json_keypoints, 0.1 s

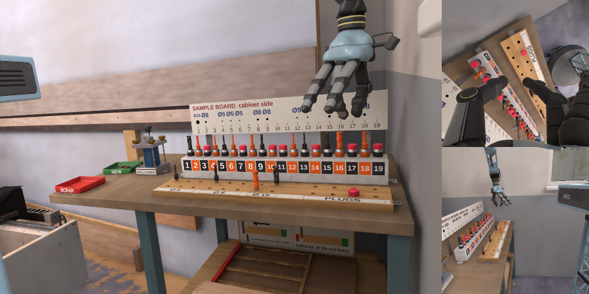R 390 -743 216, -4 4 -100, -70 71 6, 29, tips 0 -27 175, 30 124 157, 0 25 178, -30 124 157. Base. Camera -398 -556 311, 97 16 -20, 14 -98 -10
{"arm": {"points": [394.1, -748.1, 336.1, 406.8, -760.5, 214.9, 372.3, -725.7, 217.7], "thumb": [0.0, -27.0, 175.5], "index": [30.3, 123.8, 157.4], "middle": [0.0, 25.4, 177.6], "ring": [-30.3, 124.1, 157.3]}, "base": [0.0, 0.0, 0.000]}

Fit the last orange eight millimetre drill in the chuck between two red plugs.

{"arm": {"points": [352.7, -722.2, 338.7, 364.3, -733.8, 217.3, 329.7, -698.9, 220.7], "thumb": [0.0, -27.1, 175.2], "index": [30.3, 124.0, 157.2], "middle": [0.0, 26.4, 178.0], "ring": [-30.3, 124.6, 156.8]}}
